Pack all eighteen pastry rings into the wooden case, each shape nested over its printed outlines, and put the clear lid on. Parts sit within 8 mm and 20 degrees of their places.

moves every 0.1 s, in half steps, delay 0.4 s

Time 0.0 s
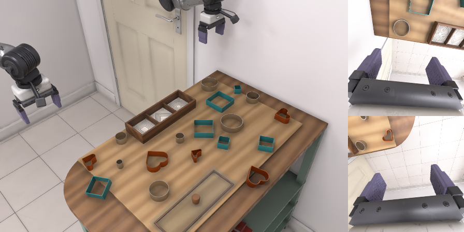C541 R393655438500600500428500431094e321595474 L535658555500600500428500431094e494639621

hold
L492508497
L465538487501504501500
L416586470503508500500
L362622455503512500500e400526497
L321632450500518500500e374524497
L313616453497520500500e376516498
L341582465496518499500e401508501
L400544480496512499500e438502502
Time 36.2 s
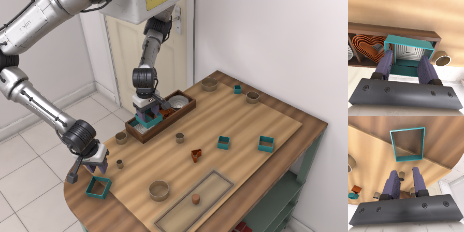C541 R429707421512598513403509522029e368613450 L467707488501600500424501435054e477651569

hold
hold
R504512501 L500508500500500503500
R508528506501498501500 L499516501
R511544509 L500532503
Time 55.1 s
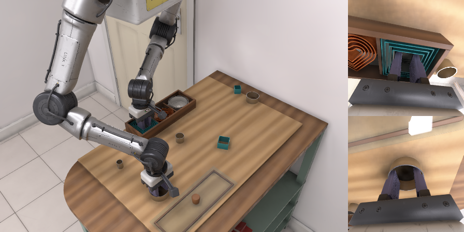C541 R480722411500600500427500431032e408645434 L463720489500600500428500430020e484654565

R504448530 L534464512500488500487e508500523
R510466557 L560480525500478500500e519502531
R513484577 L582492532500470500500e523502541
R515496596 L600498540500462500500e525502546
R517498606 L611498543501458499500
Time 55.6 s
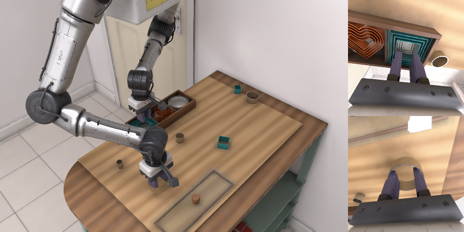C541 R480710413500600500427500431032e404643433 L465709489499600500430499428020e482653568

R518498611 L618498544501456499500
R518498611e510520554 L618500544500456500500
R518498611 L618502544500456500500
R517498609 L617502543500456500500
R518498611 L617502543501456499500e528500523
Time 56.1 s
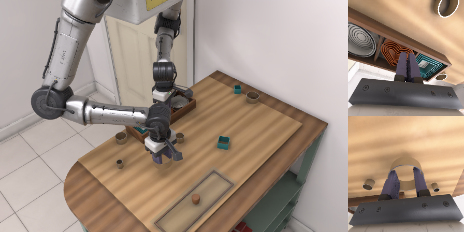C541 R484706435500600500427500431032e403646442 L488706498499600500455499411005e488654579

R518500611 L615502544501456499500e531502520
R518500611 L618502544500456497500
R517502609 L615502544499458499500
R515502611 L615504544500458500500
R518502611 L615504544500456500500
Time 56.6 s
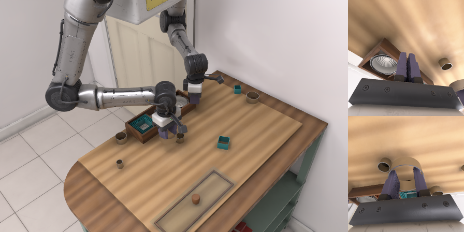C541 R489706464500600500427500431032e407651458 L518707510499600500493500400005e494653587

R518502611 L618504544501456499500
R517502609e526500564 L617504546501456499500
R517502609e529498561 L615506544501456499500
R517504606e530496563 L612508541500458500500
R514506592e527494554 L597508537500464500500
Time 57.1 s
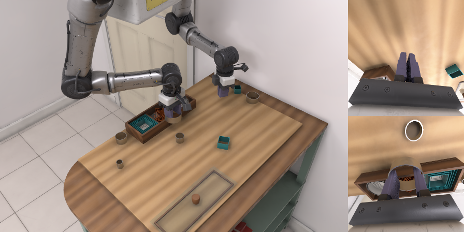C541 R493706492500600500427500431032e412653477 L549708521499600499533499405005e502655589

R510506571 L576508530501472499500
R506504544 L548506518501482499500
R504502527 L528504509500490500500
L513500504
L503500500500498500500
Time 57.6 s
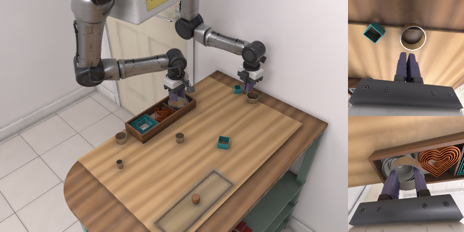C541 R498707518500600500427500431032e419652493 L577709532500600499564500423005e513657584

L499500499
hold
hold
R501506501 L500510500
R500516500 L499522499501500499500e503498503
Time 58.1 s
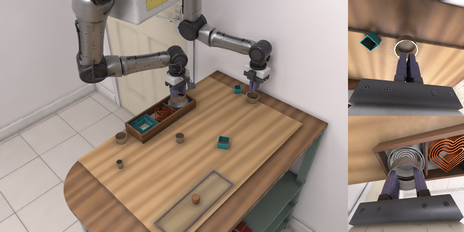C541 R498708523500600500427500431032e421651497 L582710533500600499569500428005e517658582

R500532500 L497534497
R500544500 L499540499
R500546500 L499542499
R500542500 L500536500
R500528500 L500524500
R500514500500500500490 L501512501500500500515
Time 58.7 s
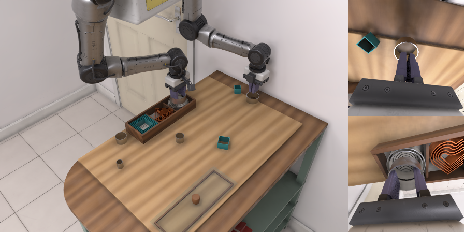C541 R498711523500600500428500431032e422652496 L582714533500600500569500428005e517658582

L500504500
hold
hold
L500500500
hold
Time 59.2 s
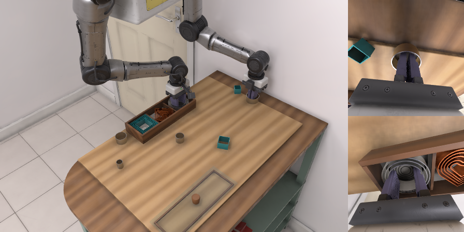C541 R498720523500600500427500431032e424653496 L582722533500600500569500428005e518658580

R500498500 L500498500
R500490500 L500490500
R500478500 L500478500
R500460500 L501460501
R499446499e484496501 L499446501500502500500
R487448490 L486440500500506500500
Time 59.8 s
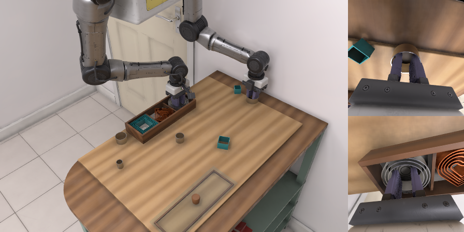C541 R498720523500600500427500431022e424653496 L582722533500600500569500428018e518658580

R473462478500500500536 L468446495500510500500
R451478461 L439466492500516500500
R433490445 L417484489500524500500
R415498429 L396496487500530500500e447484537
R408502422e412474426 L386498485500534500500e446480542
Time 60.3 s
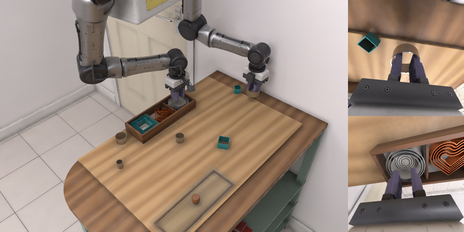C541 R498711523500600500427501431022e421652496 L582713533500600500569500427019e516658583

R407502418e414466419 L383498485500536500500
R405504419e415458418 L383498485499536501500
R405506419e419450419 L383500485500536503500
R405506419497500500500e425444417 L381500487501534501500
R405506419 L383500485500534500500
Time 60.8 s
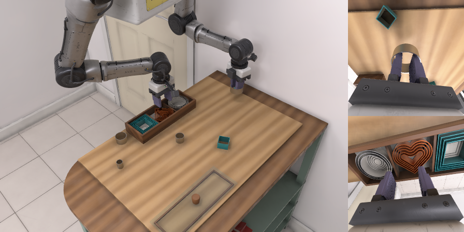C541 R480707508500600501427501431053e403647484 L559706531501600500550500414018e504654591

R408508422 L383502485500534500500
R422512434 L381504487500536500500
R439512445 L386506485499534501500
R461510465 L403508489499530501500
R478504480 L425508492500524500500e486492505
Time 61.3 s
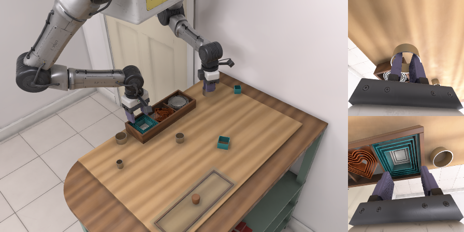C541 R455708487500600499428500431058e382634463 L529706527501600500521500402018e491648599

R490502493 L452506496500516500500
L473502498500508500500
L489500500
L496500499
hold
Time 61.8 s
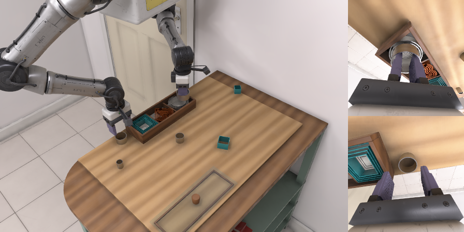C541 R441710475500600499428500431058e374623450 L502707524501600500493500400018e483643601

hold
R500508500 L500506500
R500518500 L499516499
R501528499501498501500 L499532499
R499534499 L500542500
R500532500 L501546501
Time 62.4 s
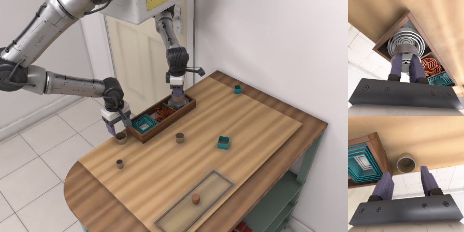C541 R441710475500600499428500431058e374623450 L498708523501600500489500401019e482643602

R500528500 L501542501
R500520500 L500528500
R499512499500500500485 L499514499500500500491
R500504500
L500500500
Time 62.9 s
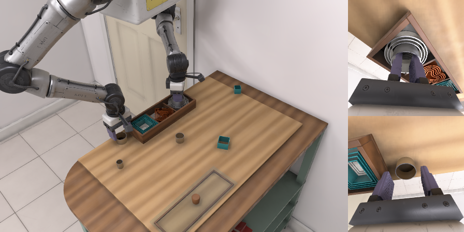C541 R440716475500600500428500430058e376626451 L498715523501600500489500401018e483644600

L501500499500500500496
hold
L500500500
L500496500
R500490500500500500497e499496490 L500488500
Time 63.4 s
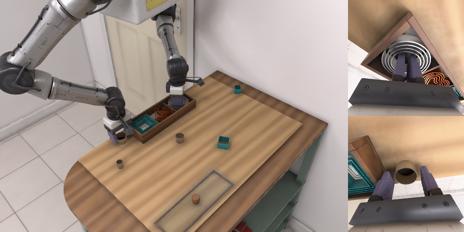C541 R441720475500600500428500430053e377627452 L498720523501600500489500401009e484645599

R500476500 L500478500
R500458500 L499460501
R501446501 L501448499500502500500e498494513
R511442511 L509450489500512500500
R527448522 L522460473500524500540
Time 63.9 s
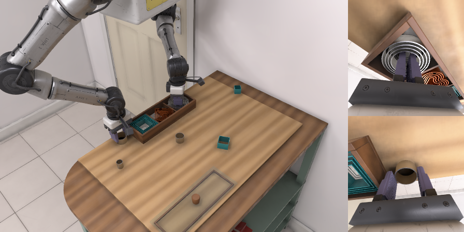C541 R441720475500600500428500431045e377627451 L498719523501600500489500401007e484645599

R547464540 L538476453500540500540
R567482555 L551490434500556500540
R584494569 L562498418501570499540
R594498576e564568583 L569500408501580499540
R595498581e574566582 L571502404501584501532
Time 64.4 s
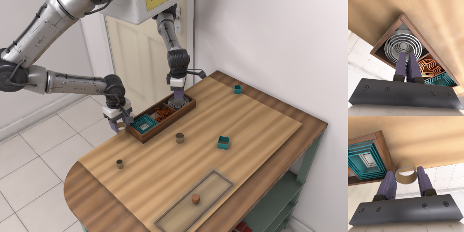C541 R443706477500600500428500430045e375624451 L500708521500600500481500402007e485645600

R598498581e579558582 L574502404501584501500
R596500582e584550583 L574502404500584500500
R595500581e588542579 L571504404500584500500
R595502581e589536575 L571506404499582501500
R592504578e591528568 L569508408499580501500
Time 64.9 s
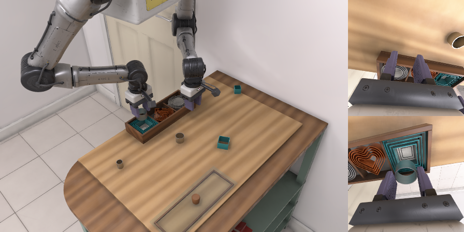C541 R464704494500600500428500430045e388639470 L515707500501600500427501432040e509658581

R580508568e580520556 L561510422500570500500
R561508552e563512542 L546510439500554500500
R536506532e541506525 L526508458499536501500
R519502520 L516504476500520500500
R510500510 L507502490500510500500
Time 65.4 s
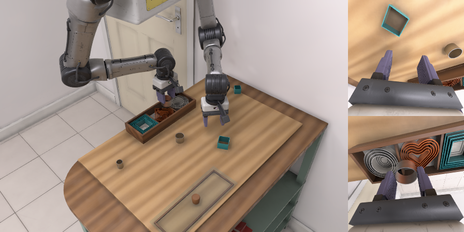C541 R489704515500600500428500430045e411650490 L534708475501600500400501499054e537658557

hold
hold
hold
hold
R499508501
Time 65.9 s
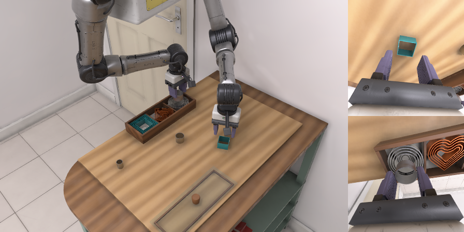C541 R498706523500600500428500430045e422651497 L541710465501600500404500530054e546655546

R499516501
R497530500
R500538500
R500542500
R500538500
R500526500
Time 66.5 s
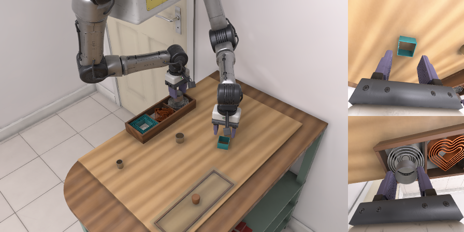C541 R498707524500600500428500430045e422651497 L541710465500600500405500530054e546655546

R500514500501500499507
hold
hold
hold
hold
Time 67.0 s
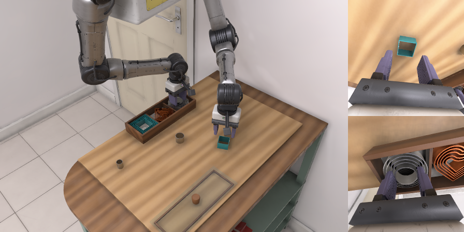C541 R498717523500600500428500430045e423652496 L541710465500600500405500530054e546655546

hold
R500498500
R500490500
R500478500
R500460500
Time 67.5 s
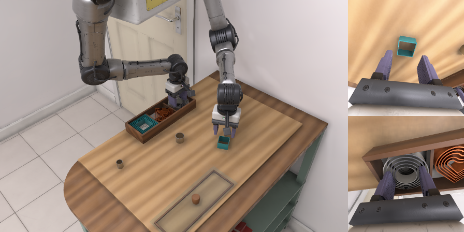C541 R498717524500600501428501430052e423652495 L541710465500600500405500530054e546655546

R500448497
R500452483e489500494
R499466465499500501495e492504480
R501484435
R501496412
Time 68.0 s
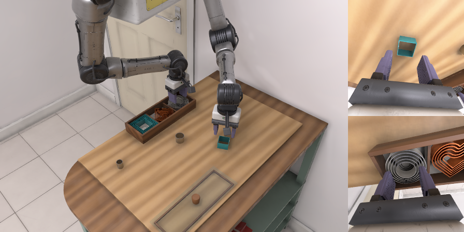C541 R498711523500600501428501430052e422652496 L541710465500600500405500530054e546655546

R502504390
R503508377499500499500
R505512373
R503514377e496510424
R502516393500502500500e497506431
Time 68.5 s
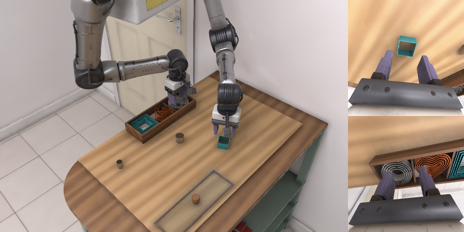C541 R498705509500600500428500430049e420653490 L541710465500600500405500530054e546655546

R501514418
R501512449
R501510469
R500506486
hold
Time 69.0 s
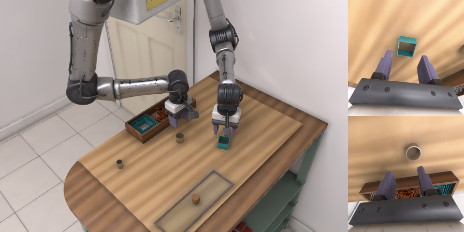C541 R499708478500600500428500431047e418655472 L541710465500600500405500530054e546655546

hold
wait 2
R500508500
R500518500
R500528500
R500534500
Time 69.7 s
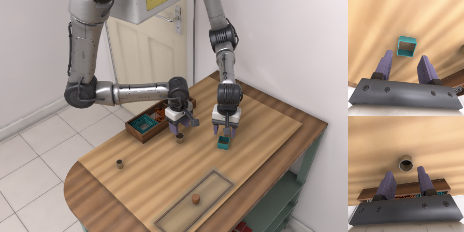C541 R499710473501600500428500431047e418655467 L541710465500600500405500530054e546655546

R500534500
R500530500
R500520500
R500512500500500500485
hold
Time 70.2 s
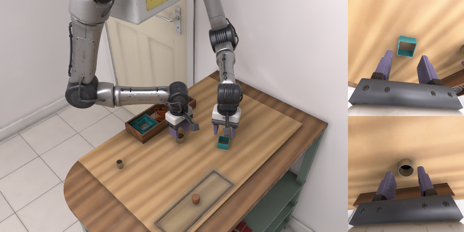C541 R499716473500600500428500431047e418656467 L541710465500600500405500530054e546655546

hold
hold
hold
hold
R500498500
